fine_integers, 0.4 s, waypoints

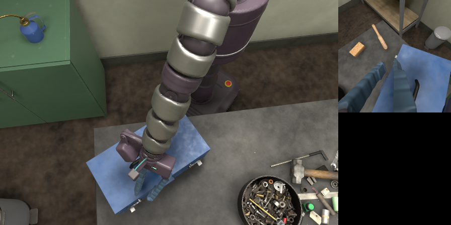R 739 174 229, 56 12 -82, 23 -97 2, 30. Camera 729 275 1134, -27 -20 -94, -61 79 1
73891,17434,22855,-29306,-3574,-9171,2999

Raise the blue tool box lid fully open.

69886,14305,24248,-26654,-352,-7308,3000
